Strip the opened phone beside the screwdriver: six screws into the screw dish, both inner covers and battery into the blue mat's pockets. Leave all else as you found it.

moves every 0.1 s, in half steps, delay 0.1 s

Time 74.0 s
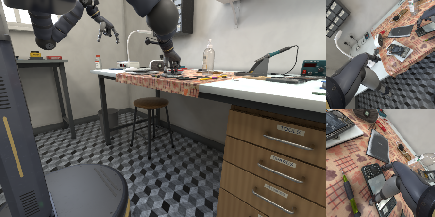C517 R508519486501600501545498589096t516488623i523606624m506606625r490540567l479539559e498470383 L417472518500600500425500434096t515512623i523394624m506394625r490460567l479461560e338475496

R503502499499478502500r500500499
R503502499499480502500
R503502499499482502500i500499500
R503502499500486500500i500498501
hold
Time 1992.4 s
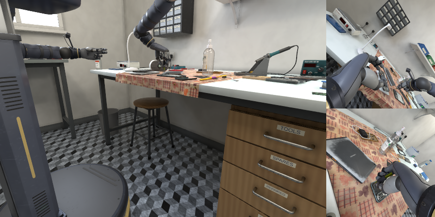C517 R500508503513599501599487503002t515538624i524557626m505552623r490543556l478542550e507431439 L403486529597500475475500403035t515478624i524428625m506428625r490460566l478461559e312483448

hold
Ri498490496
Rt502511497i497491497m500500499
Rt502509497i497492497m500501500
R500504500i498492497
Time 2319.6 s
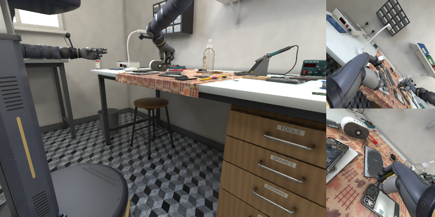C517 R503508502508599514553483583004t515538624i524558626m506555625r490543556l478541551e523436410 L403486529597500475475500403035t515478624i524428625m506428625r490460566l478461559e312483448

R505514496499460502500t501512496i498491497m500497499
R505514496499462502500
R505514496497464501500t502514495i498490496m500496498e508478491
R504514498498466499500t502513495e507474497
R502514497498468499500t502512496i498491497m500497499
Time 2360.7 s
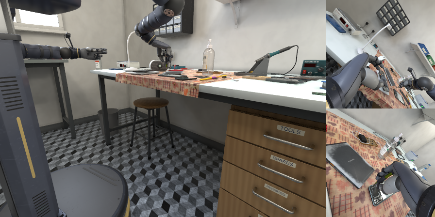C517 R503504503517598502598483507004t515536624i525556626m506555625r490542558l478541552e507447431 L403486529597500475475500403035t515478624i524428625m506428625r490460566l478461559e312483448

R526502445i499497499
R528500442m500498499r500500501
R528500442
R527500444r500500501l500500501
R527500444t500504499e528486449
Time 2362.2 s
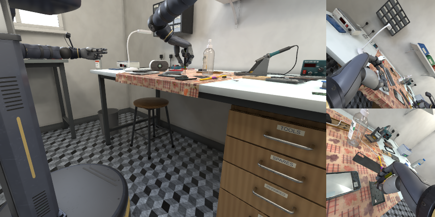C517 R525504456517598503598483507005t515536625i524557626m506555625r490541562l478540556e527439386 L403486529597500475475500403035t515478624i524428625m506428625r490460566l478461559e312483448

R505516489t500505499i499496499m500497499r500501498
R500510500r500500499
R499504502t500504499i499497499l501499500
R500500500m500498499r500500501l501499501
Rt500503499r500500502
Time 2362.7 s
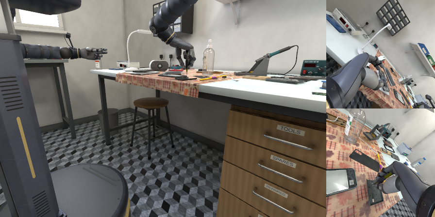C517 R526507454517598502598483507005t515536625i524557626m506555626r490541560l479540554e527438382 L403486529597500475475500403035t515478624i524428625m506428625r490460566l478461559e312483448

Rm500499499l500500502
Rt500503499r500500502
Rt500502499i499498499l500500502
Rr500499502
hold
Rt501504499i499497499
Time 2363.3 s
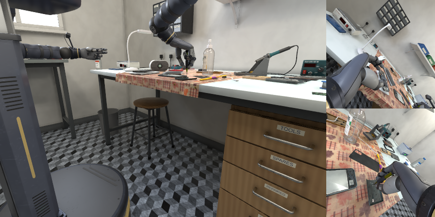C517 R526507454517598502598483506006t515535625i524557626m507555625r490541563l478540557e527438382 L403486529597500475475500403035t515478624i524428625m506428625r490460566l478461559e312483448

Rt501506498i499496499m500498499r500500499
Rt501507498r500501498l500500498
Ri499495499m500497499r500500497
R502500501499500502500i499495498r500500497l500500498
R506502506489500510500r500501498l501501498
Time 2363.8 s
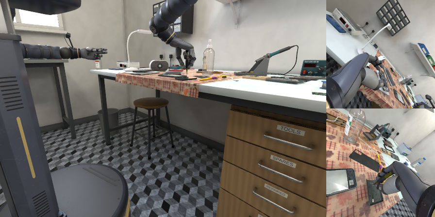C517 R526507453517598502598483507005t515536624i524556626m507555625r490541561l478540556e527438382 L403486529597500475475500403035t515478624i524428625m506428625r490460566l478461559e312483448

R512504510480500520500i499496499
R515504514475498527500t501506499
R515504514477498528500i499496499
R513506513477498528500t500505499m499498499l500499500
R513506513478498524500
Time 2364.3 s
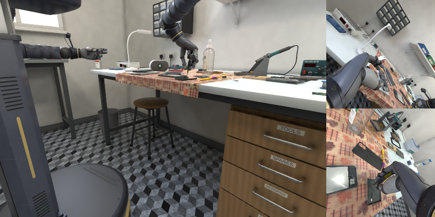C517 R529508456496598483599505509005t515536625i524556626m507555625r491542560l479541554e527437386 L403486529597500475475500403035t515478624i524428625m506428625r490460566l478461559e312483448

R509504508485498516500i499497499r499500501l500499501
R504502505493498507500t501504499m500499499
R502502501t501503499r500499502l500500502
R499504497e501496503
R498504499i500497499r500499502e502494501
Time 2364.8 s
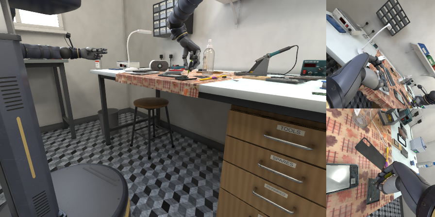C517 R530509457486595473598517509005t515535625i524557626m506555625r490541561l478540556e527437391 L403486529597500475475500403035t515478624i524428625m506428625r490460566l478461559e312483448

R500502500t501503499m500499500l501500501
hold
Rt501504499
R500500500t501505499
hold
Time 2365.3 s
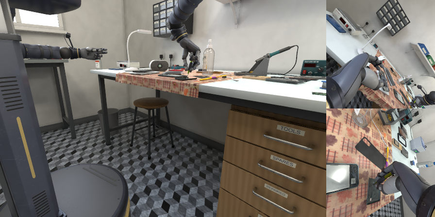C517 R530510457487595473598516509005t515535625i525556626m506555626r490540563l479540557e527436391 L403486529597500475475500403035t515478624i524428625m506428625r490460566l478461559e312483448

Rr500501499l500500499
Rt501504499
Rt500503499
Rr500500501l500500501
Rt500502499i499498499
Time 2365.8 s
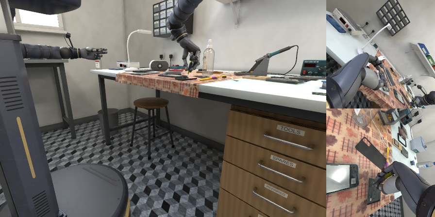C517 R530510457487595473598516509005t515535625i525556626m506555626r490541562l479540556e527436391 L403486529597500475475500403035t515478624i524428625m506428625r490460566l478461559e312483448

hold
Rt501503499r500500501
Rt501506499i499496499m500498499
Rt501508498i499495498m500497498r500500498l501500499
Rt501509498r500500497l501500498
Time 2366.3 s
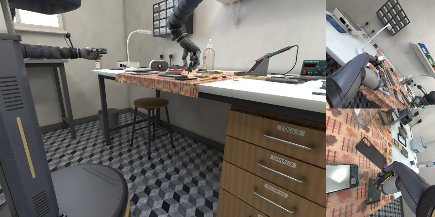C517 R530510457487595473598516509005t515536624i524557626m506555625r490541563l478540557e527436391 L403486529597500475475500403035t515478624i524428625m506428625r490460566l478461559e312483448

Rt501507498i499496499
R498500499t501506498r500501497l500500498
R497500498l500501498
R498500496t501505498m500498499r500501499
R498498496t501505499l501500500
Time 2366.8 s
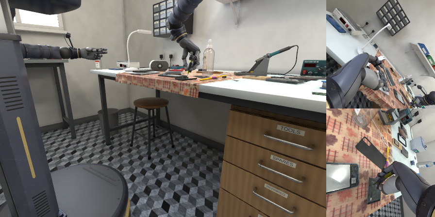C517 R530510457487595473598516509005t515536624i524556626m506555625r490542559l479541554e527436391 L403486529597500475475500403035t515478624i524428625m506428625r490460566l478461559e312483448

R495494497r500500501l500499501
R497490498t501507498
R499486497
R501484498t501505498
R500490500t501505499
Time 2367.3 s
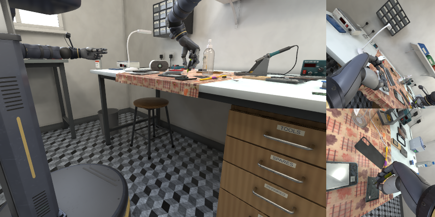C517 R529508456487595473598516509004t515536624i524556626m506555625r490542560l478540555e527435390 L403486529597500475475500403035t515478624i524428625m506428625r490460566l478461559e312483448

hold
Rt501507498
Rt501506498
hold
Rt501505499
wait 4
R492500495511500490500t501505499i499497499
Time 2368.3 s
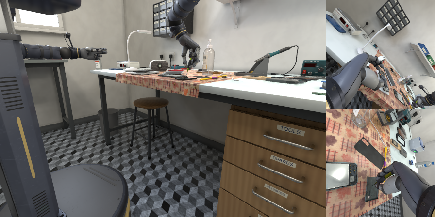C517 R529507456487595473598516509005t515536625i524556626m506555625r490542560l478540555e528435390 L403486529597500475475500403035t515478624i524428625m506428625r490460566l478461559e312483448

R486502489521502478500t501504499m500499500r500499501l501500501
R484502485525502473500t501503499r500499502
R485502486526500471500l500500502
R484504487526500471500i500497499r500500502
R484504487525502473500t501503499
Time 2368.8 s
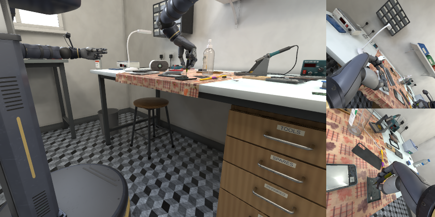C517 R527507454505599491599496510005t515535625i524557626m506555625r490541562l479540556e527437384 L403486529597500475475500403035t515478624i524428625m506428625r490460566l478461559e312483448

R484504487525502473500
R484506487523500472500e492520497
R484506487523500472500t501505499i499497499e492520502
R486506489523502475500t501506499m500498499r500500499l501500499e490524501
R488504492516502482500e492520502
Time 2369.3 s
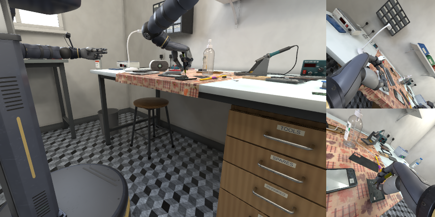C517 R523508451531594514595468505005t515535624i525556626m506555625r490541563l478540557e525442381 L403486529597500475475500403035t515478624i524428625m506428625r490460566l478461559e312483448

R493504496509500489500r500500498e495512504
R499506497t501504499
Rm500499499r499500500
R500504500t501503499i499497499
R500504500r500500501l500500501
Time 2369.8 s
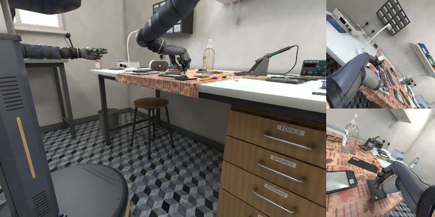C517 R522509451540589522591459501005t515536625i525557626m506555625r490541561l479540556e524445382 L403486529597500475475500403035t515478624i524428625m506428625r490460566l478461559e312483448

Rm500499500r500500501
Rt500503499i499498499r500500502l500500501
Ri499497499r500500501
hold
Rt501505499m500498499
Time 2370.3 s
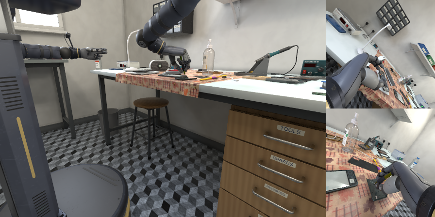C517 R522510451540589521591459501005t515535625i524557626m506555626r490541563l478540557e524445382 L403486529597500475475500403035t515478624i524428625m506428625r490460566l478461559e312483448

Ri499496499r500500499l501500499
Rr500500498
Ri499497499
Rt501504499
Rt501503499m500499499r500500501
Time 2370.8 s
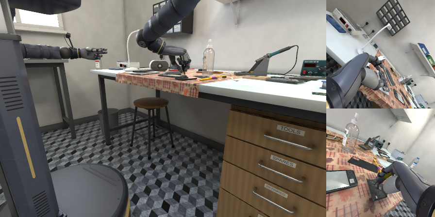C517 R522510451540589521591459501005t515536625i524557626m506555625r490541562l479540556e524445382 L403486529597500475475500403035t515478624i524428625m506428625r490460566l478461559e312483448

Rl500500501
Rm500499500
Rt501504499m500499500r500500501
Rt501506498i499496498m500498499r499500500
Ri499496499r500500499l500500499
hold
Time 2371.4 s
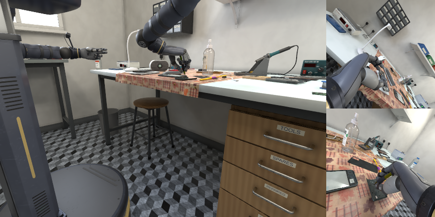C517 R522510451540589521591459501005t515536625i524557626m506555625r490541563l479540557e524445382 L403486529597500475475500403035t515478624i524428625m506428625r490460566l478461559e312483448

R502500501t501506498m500498499r500501498l500500498
R502500504t501507498i499495498m500497499r500501498l500501498
R504498505r500501498
R505494503r500500498l501501498
R503488502
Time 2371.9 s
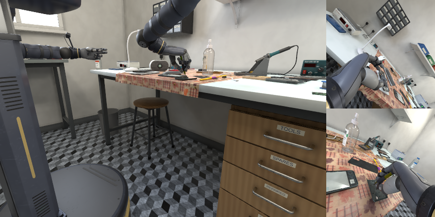C517 R523510451540589521591459501004t515536624i524556626m507554625r490542560l478540554e524445382 L403486529597500475475500403035t515478624i524428625m506428625r490460566l478461559e312483448

R502486501
R500486500
R500490500
Rt501508498r500501499
hold
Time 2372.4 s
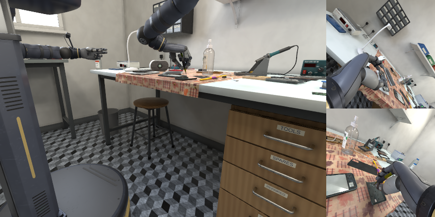C517 R523507452540589521591459501004t515536624i524556626m507554625r490541559l479541553e525444382 L403486529597500475475500403035t515478624i524428625m506428625r490460566l478461559e312483448

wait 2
Rt500506498i499496499
hold
Rr500500501l500500501
Rt501505499m499498499
Ri499497499
